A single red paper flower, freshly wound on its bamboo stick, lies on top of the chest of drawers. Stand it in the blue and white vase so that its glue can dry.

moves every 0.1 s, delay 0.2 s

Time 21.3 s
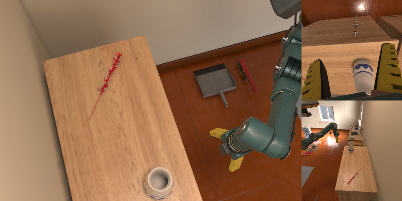C569 R559763311488599504544509411092e610731364

hold
R500502500
R500509500e500509500
R500517500e500517500
R500524500e500522501
R500524500e500522501
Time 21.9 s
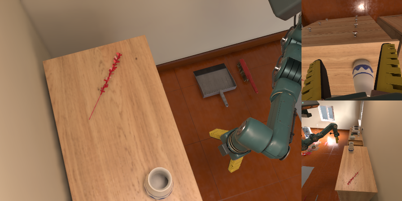C569 R559767311488599504544509411092e610735364

R500523501e500522501
R500520500e500521500
R500520500e500521500
R500518500e500519499
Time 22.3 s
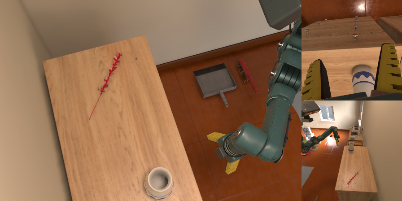C569 R559777311488599504544509411092e610745364

R500512500e499515499
hold
hold
hold
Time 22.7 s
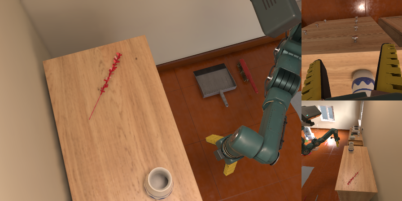C569 R559782311488599504544509411092e610751363

hold
hold
R491501507500505501500
R480502516499512503500
R469503525498522505500
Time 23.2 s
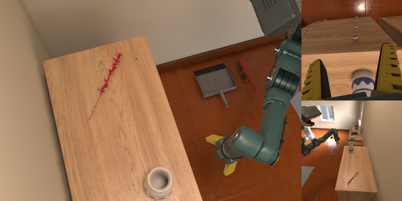C569 R558782312488599504543509410092e609751364

R463503530497529507500
R461503530495533508500
R464504529495534509500
R466504527494534510500
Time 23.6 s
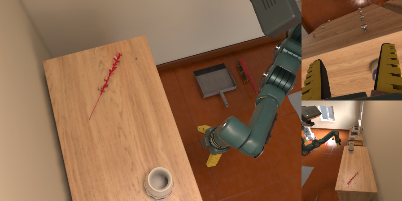C569 R544783323481598506508507401092e605753368

R468504525493534510500
R470504524493534509500
R471504523492533510500
R471504522491532511500
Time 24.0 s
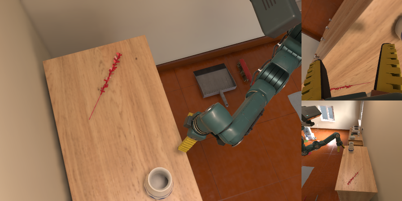C569 R530785335472596509457495410092e601756371

R472504522490532510500
R473503520489532511500
R473503520489532511500
R474505521488532511500
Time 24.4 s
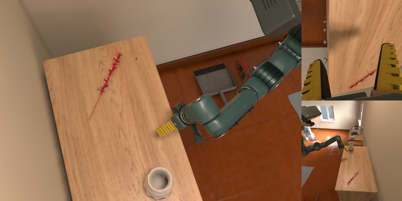C569 R517787344463592511421475443092e598759374

R473504521487531512500
R475504521486531512500
R474503520485530512500
R474504520485529512500
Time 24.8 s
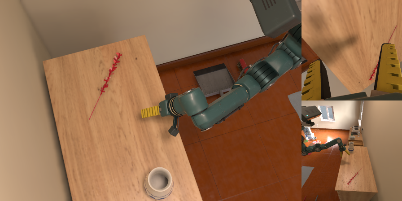C569 R505789353454588514411455492092e595762376

R474505521484529512500
R473505522483529512500
R472504522482529513500
R472505522482528513500
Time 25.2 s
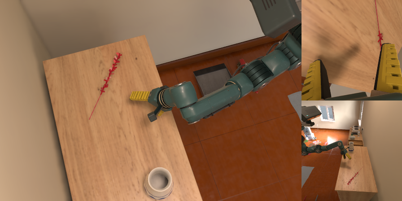C569 R494791362446583516428445542092e591765378

R472506522482527513500
R470506523481527514500
R469506524480526514500
R467507526479525514500
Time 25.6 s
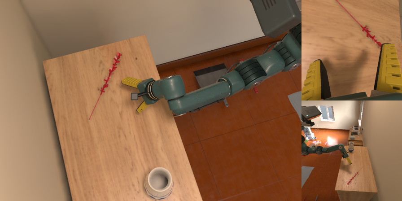C569 R481793372438576519465452580092e585767380

R464507528478524514500
R462508530479523513500
R463508530481521512500
R470507524485515510500
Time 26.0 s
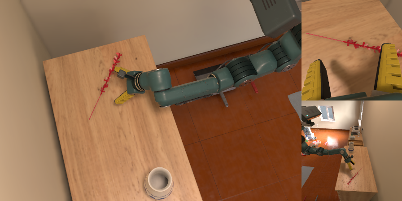C569 R466796384431570521507478597092e576766383

R479505516490509507500
R490503508
R497501502499501501500
hold
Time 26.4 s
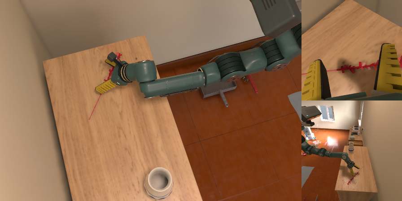C569 R454799394428565522529500596092e569764386

hold
R491507502
R484515504
R484521504
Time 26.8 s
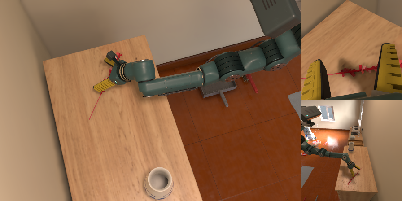C569 R453799394427565522529500596092e568763386

R490526502
R495524501
R498516500
hold
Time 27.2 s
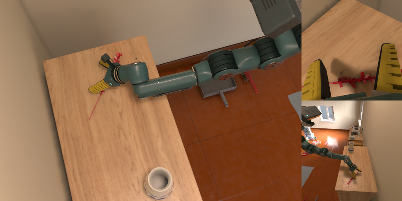C569 R447809395428565522529500596092e562761386

R500502500
R499500500
hold
hold
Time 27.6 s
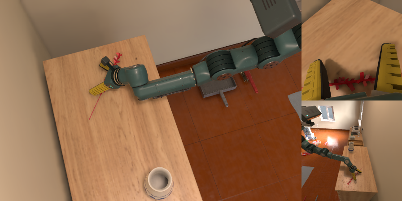C569 R447812395427565522529500596092e562761386

R500502499
R500504499
R501505500
R501506500
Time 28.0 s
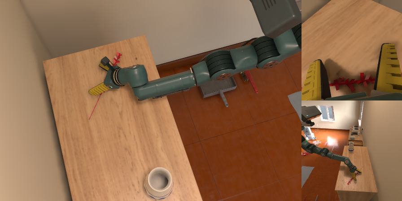C569 R447813395427565522529500596092e562761386

R500506500
R500506500
R500500500
hold
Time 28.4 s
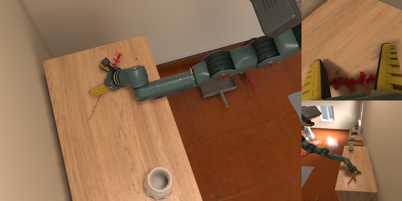C569 R447814395427565522529500596092e562762386

hold
hold
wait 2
R504500500
R508500499
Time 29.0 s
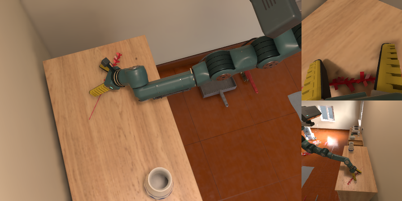C569 R447814395427565522529500596092e562762386

R511501498
R511500498500500501500
R512500503
R512500509
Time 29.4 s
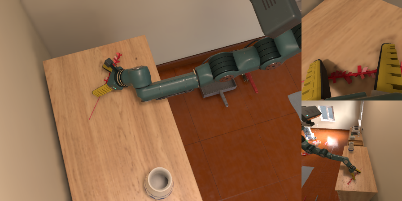C569 R451814395427565522529500596092e567767386

R516501510500503500500
R523501508500507500500
R531501507500510500500
R538501508500512500500
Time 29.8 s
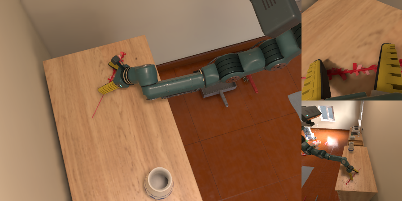C569 R459813398428564525533500594092e574773388

R541502507500513500500
R541502504500513500500
R540502497500513499500
R540502490500513499500
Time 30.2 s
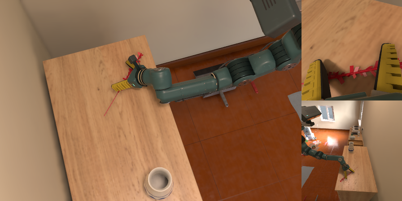C569 R476813401433564537549501587092e588781388

R538503484500512500500
R534503482500511500500
R528503483500510499500
R522503486500508499500
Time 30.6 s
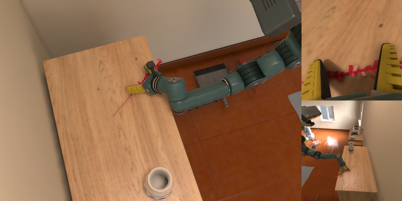C569 R492813395440564548563501578092e597785386

R514503491499506500500
R508503495
R503501497500502499500
R500497499
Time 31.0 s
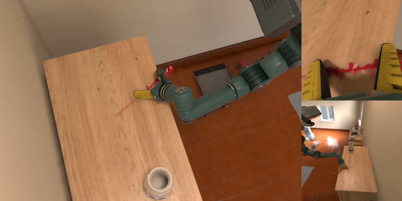C569 R498813391444564553569501572092e599785385

R497488501
R496481502
R497486501
hold
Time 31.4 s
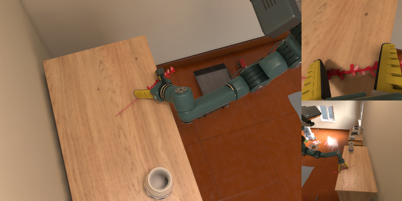C569 R497808391445565553570500572092e597784384

hold
hold
R500500500500493500460
R500499500500486500460
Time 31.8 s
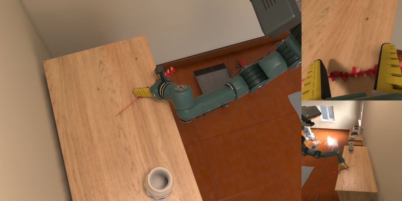C569 R497807391446565553570500572092e597784384

R502500501500479500460
R502500500500474500460
R504500502500471500465
R505499502499470501500
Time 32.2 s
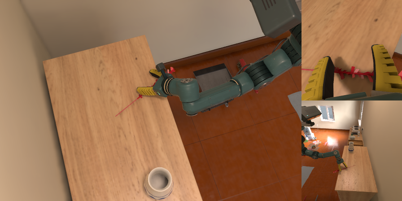C569 R498807391433565535546499589057e606787390

R507499503500470501500
R509500504500470500500
R511500506500470500500
R514500507500469500500
